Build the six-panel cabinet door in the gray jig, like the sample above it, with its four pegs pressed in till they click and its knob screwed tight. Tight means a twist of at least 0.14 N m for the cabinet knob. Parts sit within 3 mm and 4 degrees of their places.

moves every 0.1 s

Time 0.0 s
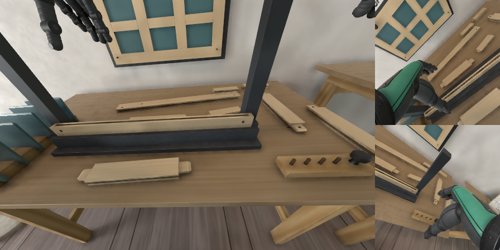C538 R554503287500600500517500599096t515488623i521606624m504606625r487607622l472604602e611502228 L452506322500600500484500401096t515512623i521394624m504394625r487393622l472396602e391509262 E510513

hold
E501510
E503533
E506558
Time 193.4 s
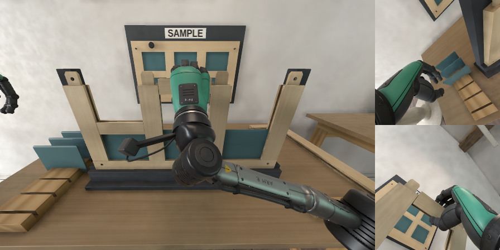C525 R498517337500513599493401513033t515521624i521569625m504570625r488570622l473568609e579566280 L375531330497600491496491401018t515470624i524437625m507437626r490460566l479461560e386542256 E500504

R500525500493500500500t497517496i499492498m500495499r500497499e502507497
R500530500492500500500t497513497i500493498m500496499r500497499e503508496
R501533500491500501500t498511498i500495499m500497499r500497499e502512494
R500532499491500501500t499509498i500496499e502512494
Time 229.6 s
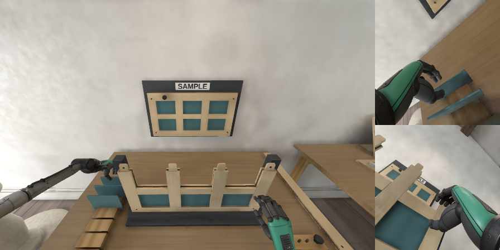C529 R570635321488526596491404525051t515513625i521580625m504580625r487580622l473582609e588603199 L393657375500600499497499400026t515473624i524433625m507433626r490460566l479461560e394576273 E500528

L503519501t500494500i500504500m500506500
L501517501
L500510500t500495500i500504500m500506500
Lt500496500i500504500m500506500
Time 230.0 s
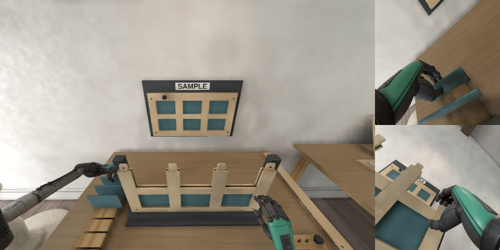C529 R570635321488526596491404525051t515513625i521580625m504580625r487580622l473582609e588603199 L394663375500600499497499400013t515467624i524437625m507440626r490460566l479461560e398579275 E500528

Lt500496500i500504500m500506500
Lt500496500i500504500m500506499
Lt500496500i500504500m500506499
Lt500500499i500504501m500501500
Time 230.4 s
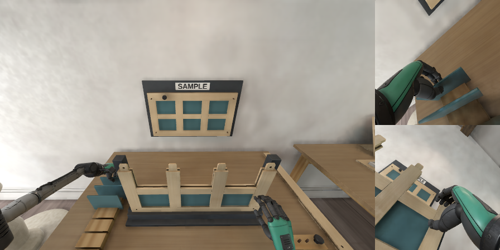C529 R570635321488526596491404525051t515513625i521580625m504580625r487580622l473582609e588603199 L394662375500600500497500400005t515464625i524442625m507446626r490460566l479461560e398579275 E500528

Lt500500499i500504500
Li500506500
Lt500497500i499502499m499503499
Lt501492498i499503498m499505498r500500498l500500498
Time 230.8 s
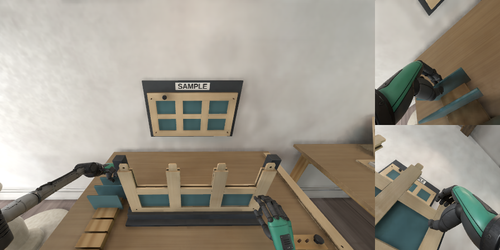C529 R570635321488526596491404525051t515513625i521580625m504580625r487580622l473582609e588603199 L394662375500600500497500400004t515465625i524446626m506446626r490460566l479461560e398579275 E500528

L500498500t501489497m499505498r500500497l501500497
L500492500
L500483500i499503499r500500497l501499497
L500475500i499504499r500500497
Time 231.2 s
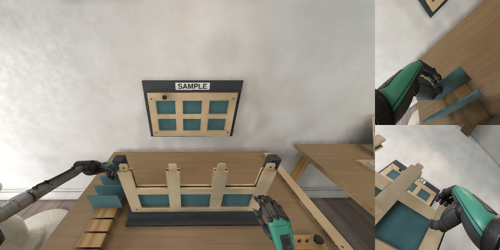C529 R570635321488526596491404525051t515513625i521580625m504580625r487580622l473582609e588603199 L394658375500600500497500400002t515463624i524445625m506446626r491460562l479460556e396577273 E500528

L500469500l500500498
L498461501t501492498r500500497l500500498e484481494
L496455502500501500500
L495452503501501500500m500505498r499499497l500499498
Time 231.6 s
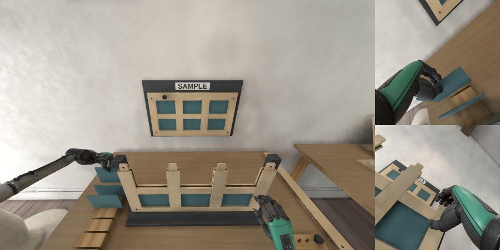C529 R570634321488526596491404525051t515513625i521580625m504580625r487580622l473582609e588603198 L393640376500600500496500400002t515463624i524445625m506446626r491460559l479460553e390570270 E500528

L495448504501501500500
L495447504501501501500
L495447503501501501500t500491497m500505497r500499499l500499498
L496447503501501500500
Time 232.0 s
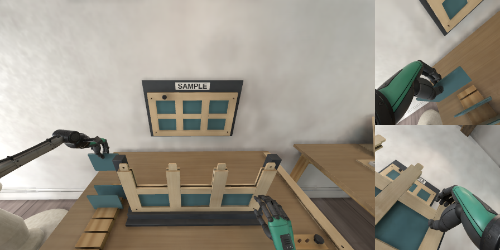C529 R570634321488526596491404525051t515513625i521580625m504580625r487580622l473582609e588603198 L390617377498600503495502400002t515463624i524445625m506447626r490459557l478459551e385562268 E500528

L498447502501501500500
L500447500501501500500r500499499e495482499
L503447498e496482499
L507448495e497484499
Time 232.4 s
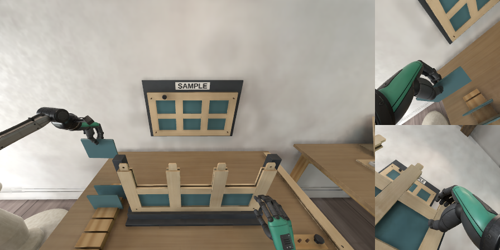C529 R570634321488526596491404525051t515513625i521580625m504580625r487580622l473582609e588603198 L391594377498600504494504400002t515463624i524445625m506446625r490458556l478458551e383555267 E500528

L512449493
L516451490
L520453487499500499500
L524456484498500498500
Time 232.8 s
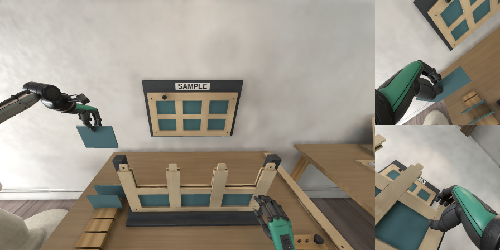C529 R570635321488526596491404525051t515513625i521580625m504580625r487580622l473582609e588603199 L398573372499600503494503400002t515463624i524445625m506446625r490458556l478458551e382550267 E500528

L528458483497500498500
L532462481497500499500
L535466479497499499500
L538471478
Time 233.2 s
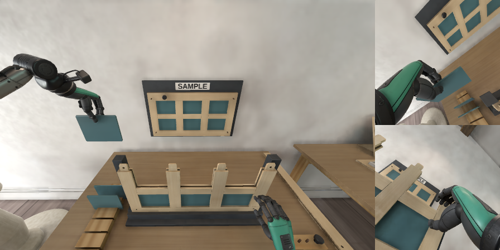C529 R570634321488526596491404525051t515513625i521580625m504580625r487580622l473582609e588603199 L412557363500600500495500400002t515463624i524445625m506446625r490458556l478458551e382546267 E500528

L541476478498500499500e502489504
L544483477498500499500e504492506
L546490477498499499500e505495508
L548499478
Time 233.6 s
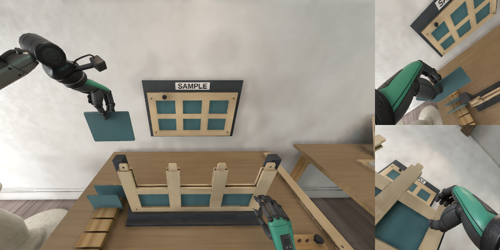C529 R570634321488526596491404525051t515513625i521580625m504580625r487580622l473582609e588603199 L431551353501600499496499400002t515463624i524445625m506446625r490458556l478458551e384542269 E500528

L548506479
L547513480500500500500
L546516481
L543517483500500501500
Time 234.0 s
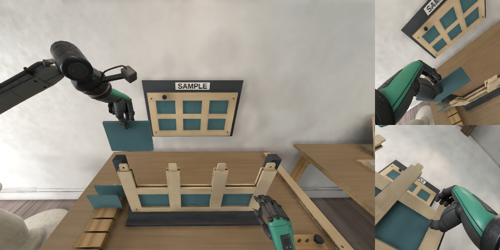C529 R570634321488526596491404525051t515513625i521580625m504580625r487580622l473582609e588603199 L452557345501600499496499400002t515463624i524445625m506446625r490458556l478458551e387544274 E500528

L538517485
L527519489500500500500
L516519493
L507515497
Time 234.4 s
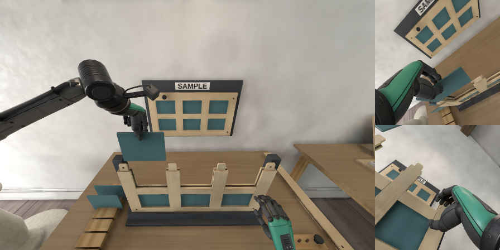C529 R570634321488526596491404525051t515513625i521580625m504580625r487580622l473582609e588603198 L462565340500600499497499400002t515463624i524445625m506446625r490458556l478458551e390546278 E500528

L502510499500500500500
L499505500
hold
L500500500
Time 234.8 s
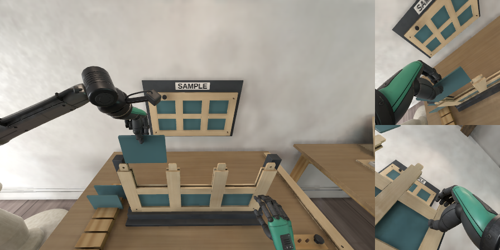C529 R570634321488526596491404525051t515513625i521580625m504580625r487580622l473582609e588603198 L462567340500600499497499400002t515463624i524445625m506446625r490458556l478458551e390547277 E500528

hold
hold
L500500500e499497499
L500504499502501500500
L501509499504502500500
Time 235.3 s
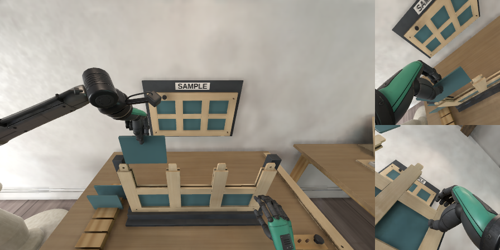C529 R570634321488526596491404525051t515513625i521580625m504580625r487580622l473582609e588603199 L462568340500600501496501400002t515463624i524445625m506446625r490458556l478458551e389547277 E500528

L501515499
L500519500
L499518500
L500514500
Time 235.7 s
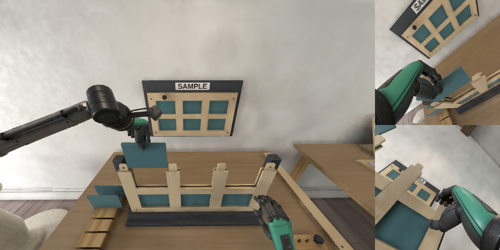C529 R570635321488526596491404525051t515513625i521580625m504580625r487580622l473582609e588603199 L462576340500600503495503400002t515463624i524445625m506446625r490458556l478458551e388550275 E500528

L500511500
L500509500t499492497i500503499r500499500
L500506500
L500504500
